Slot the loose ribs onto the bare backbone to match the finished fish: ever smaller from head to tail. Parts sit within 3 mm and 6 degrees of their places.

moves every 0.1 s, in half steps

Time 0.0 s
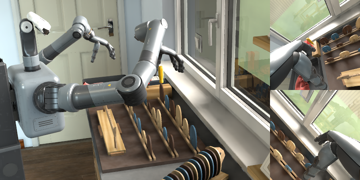C521 R527648694500600499590500544096t517487622i529606624m506607625r482607621e490635602 L448658792500600500410500455096t517513622i529394623m506393625r482393621e353663786

hold
R500494500 L500494500
R500480500e500482500 L500480500e500480500
R500464500e500464500 L500464500e500464500
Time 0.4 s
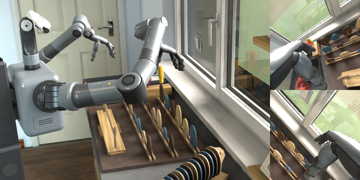C521 R527645695500600499590500544096t517487622i529606624m506607625r482607621e490633603 L448654792500600500410500455096t517513622i529394623m506393625r482393621e354661786

R498454500e500454500 L498454498e500456500
R498454498e500456500 L498454498e500456500
R500460500e500458498 L500460500e498458500
R500476500e500470498 L500474500e498472498
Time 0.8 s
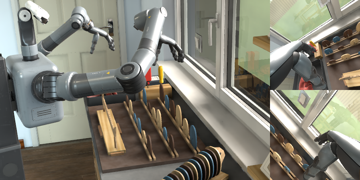C521 R527637694500600499590500544096t517487622i529606624m506607625r482607621e490623603 L448646792500600500410500455096t517513622i529394623m506393625r482393621e354651786

R500490500
hold
hold
hold
hold
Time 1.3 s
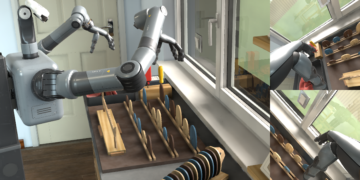C521 R527635695500600499590500544096t517487622i529606624m506607625r482607621e490622602 L448645792500600500410500455096t517513622i529394623m506393625r482393621e353650786

B500500498
B499500492
B498500481
B496500469
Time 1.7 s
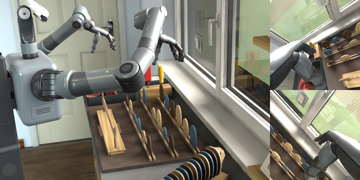C521 R527635691500600499591500542096t517487622i529606624m506607625r482607621e488622600 L450645790500600500409500458096t517513622i529394623m506393625r482393621e356650787

R502500494 L502498496 B495500459
B494500450
L502498496 B493500442
R500500498 B492500435
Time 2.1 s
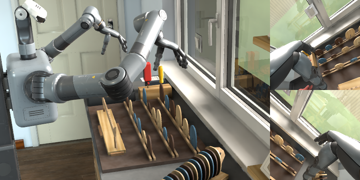C521 R528636667500600499596500528096t517487622i529606623m506607625r482607621e476622583 L467645777500600500404500471096t517513622i529394623m506393625r482393621e373650787

B491501430
R498498498 L500500498 B491501425
B490501422
B490501421
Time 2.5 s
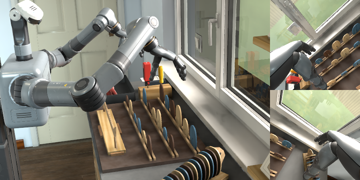C521 R522635632500600499600500506096t517487622i529606623m506607625r482607621e453622561 L487645752500600500400500493096t517513622i529394623m506393625r482393621e398650783

B490501421
B491501423
B491501426
B491501431
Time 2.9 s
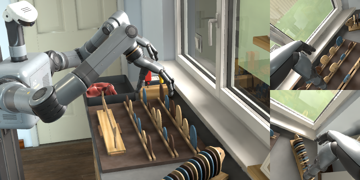C521 R508635596500600500598500483096t517487622i529606624m506607625r482607621e424622544 L502645722500600500401500517096t517513622i529394623m506393625r482393621e422650773

B492501437
B493501445
L500500504 B494500454
B496500464
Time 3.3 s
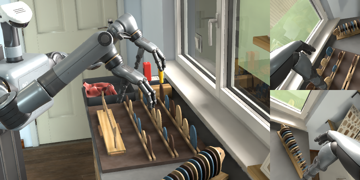C521 R492635573500600500594500466096t517487622i529606623m506607625r482607621e400622536 L508645698500600500406500534096t517513622i529394623m506393625r482393621e439650762

R502500504 B497500474
B498500484
R502500504 L500500504 B498500492
B491500491
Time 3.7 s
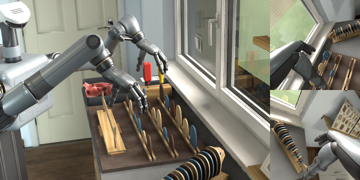C521 R487635567500600500592500461096t517487622i529606624m506607625r482607621e393622535 L509645690500600500408500539096t517513622i529394623m506393625r482393621e443650758

B477501482
R492496500 L492496500 B463501469
B452502461
B445502456
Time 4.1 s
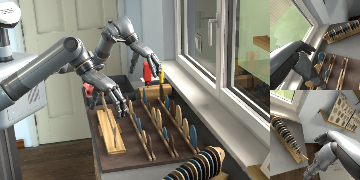C521 R466636563499600500588501453096t517487622i529606623m506607625r482607621e369622539 L499645684500600500411499546096t517513622i529394623m506393625r482393621e438650757

B443503454
R502500502 L504502502 B446502457
B454502463
B465501473
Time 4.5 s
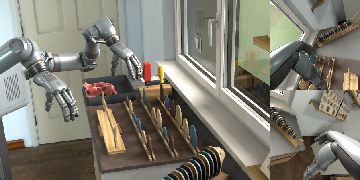C521 R430635560500600500581500442096t517487622i529606623m506607625r482607621e332622549 L479644676500600500418500558096t517513622i529394623m506393625r482393621e430650756

B479501484
R508504498 L506504498
R512506498
hold
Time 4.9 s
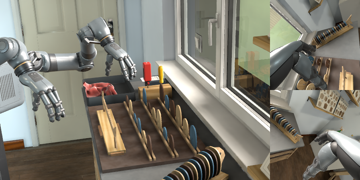C521 R423635561500600500580500440096t517487622i529606623m506607625r482607621e325622553 L475645675500600500420500560096t517513622i529394623m506393625r482393621e428650757

hold
hold
B500500500
hold
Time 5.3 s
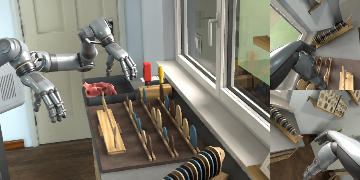C521 R423635561500600500580500440096t517487622i529606623m506607625r482607621e325622553 L475645675500600500420500560096t517513622i529394623m506393625r482393621e428650757

Lr501516502
Lr504543493
Lr505562466
Lr503549448
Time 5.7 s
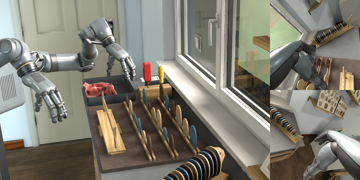C521 R424636561499600500580500440096t517487622i529606623m506607625r482607621e325622553 L476645675500600500420500560096t517513622i529394623m506393625r486436613e428650757

Lr501525457
Lr500505479
Lr500501493
Lt500499501i500501501m500502500r500499495
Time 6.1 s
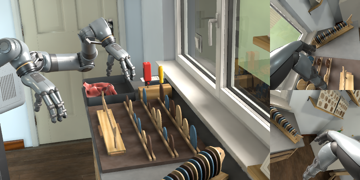C521 R424635561499600500580500440096t517487622i529606623m506607625r482607621e325622553 L476645675500600500420500560096t517513622i529394623m506393625r487460570e428650757

Lt500493502i499507501m500507500
L498502500t500489502i499511501m500512500
L500514500t500490501i499514501m500512500
L500528500t500489500i499512500m500512500
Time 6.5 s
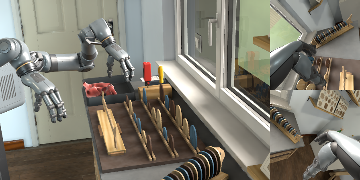C521 R424635561499600500580500440096t517487622i529606623m506607625r482607621e325622553 L475646675500600500420500560082t517503624i528405625m506404625r487459567e427651757

L500542500t500490500i499512500m500512500
L502552500t500489500i499511500m500512500
L500556500t500487500i499512500m500512500
L500558500t500489500i499512500m500512500
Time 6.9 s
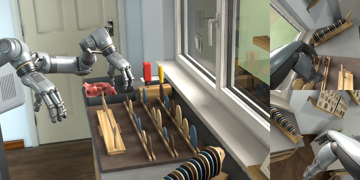C521 R424635561499600500580500440096t517487622i529606623m506607625r482607621e325622553 L476655675500600500420500560059t517493624i527418625m506416625r487459567e424657759

L500558500t500490500i500505500m500511500
L500556504500498500500t500491500i500505500m500505500
L502556520500492500500t500500499
L506558538500488498500t500489498i499510498m500506498r500500498
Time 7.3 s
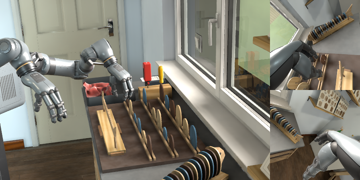C521 R424636561499600500580500440096t517487622i529606623m506607625r482607621e325622553 L476669677500600500418500558036t517480624i526428625m506427625r487459567e418663762

L510558560500480496500t500498500i500501500m500502500r500501500
L515556580498474496500t500493499i500504499m500504499
L515556592498470496500t500502501i500496501m500498501r500500501
L517558596500468496500
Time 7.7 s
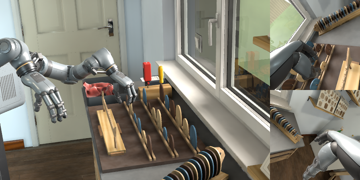C521 R424635561499600500580500440096t517487622i529606623m506607625r482607621e325622553 L478680691502600499411502545027t517475623i525432624m506431624r487460566e403671768

L517558596500468496500
L517558598500468496500i500499500
L517558598502468494500
L519558598502468494500
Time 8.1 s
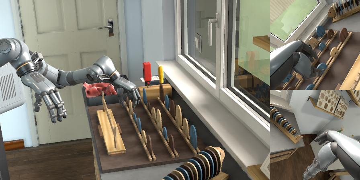C521 R424635561499600500580500440096t517487622i529606623m506607625r482607621e325622553 L482693713506600500403506522032t517478624i526429625m506429625r487460567e387677772

L519558596500468496500
L517558596500468496500
L515556588500470496500
L513552578500474496500e470512494
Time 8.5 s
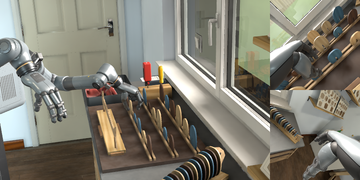C521 R424635561499600500580500440096t517487622i529606623m506607625r482607621e325622553 L486707736509600502401509496032t517478624i526429625m506429625r487460567e377681770

L510540556500480496500
L506528534500488498500
L502514516502494498500
hold
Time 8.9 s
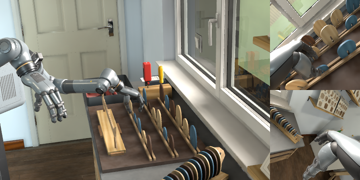C521 R424635561499600500580500440096t517487622i529606623m506607625r482607621e325622553 L487713745511599503402511486032t517478624i526429625m506429625r487460567e374683769

L500500500
hold
Lt500497500i500502500m500502500
L500506502t500494500i500505500m500505500
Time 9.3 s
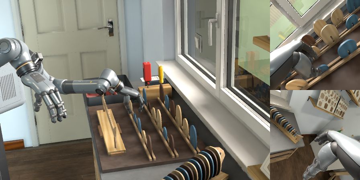C521 R424635561499600500580500440096t517487622i529606623m506607625r482607621e325622553 L487714745511599504402512486030t517477624i526430625m506430625r487460567e374683769

L498512506502502502500
L498520506t500495500i500505500m500505500
L500524502t500496500i500505500m500505500
L500524500t500496500i500505500m500505500
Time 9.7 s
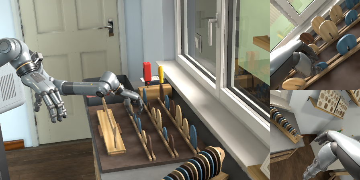C521 R424635561499600500580500440096t517487622i529606623m506607625r482607621e325622553 L487718746510599504401511487019t517471624i525435625m506436625r487460567e374683769

L500518500t500496500i500505500m500505500
L500510498t500495500i499505500m500505500
Lt500495500i499505500m500505500
Lt500495500i499506500m500505500
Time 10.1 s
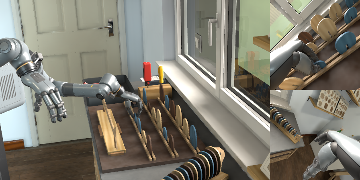C521 R424635561499600500580500440096t517487622i529606623m506607625r482607621e325622553 L487720746510599504402511487006t517465624i524442625m506442625r487460567e373684768

Lt500495500i499506500m500505500
Li499506500m500505500
Lt501489496i500506497m500505497r500500499
L500490502t503474489i499512494m500510494r500500497
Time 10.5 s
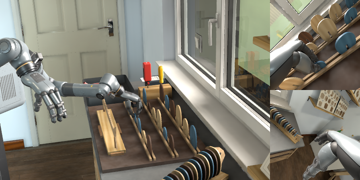C521 R424635561499600500580500440096t517487622i529606623m506607625r482607621e325622553 L487720746510599504402511487001t517464624i524445625m506446625r487460566e373684768

L500474500t505462479i499518490m500516489
L496446494500504500500t505463479i498519490r500500497
L494422486500510500500t506463480i498521490m500518490r500500497
L488408468500522500500t506464480r500500497e512464528
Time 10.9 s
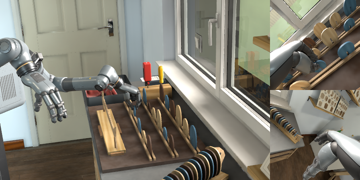C521 R424635561499600500580500440096t517487622i529606623m506607625r482607621e325622553 L486707744511599504401511492000t517461623i524445625m506446624r487460562e374681771

L482404450500536500500r500500497e512458530
L476420434500546500500r500500497e510464524
L474440424498552500500e510470520
L473466420498554500500r500499497
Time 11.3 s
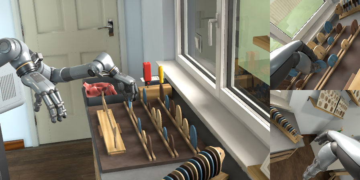C521 R424636561499600500580500440096t517487622i529606623m506607625r482607621e325622553 L481691729512599499404511527000t517461623i524445625m506446624r487460559e377673776

L473486420498556498500
L471496420498556498500
L471500420498556500500r500499499
L473500420498556500500
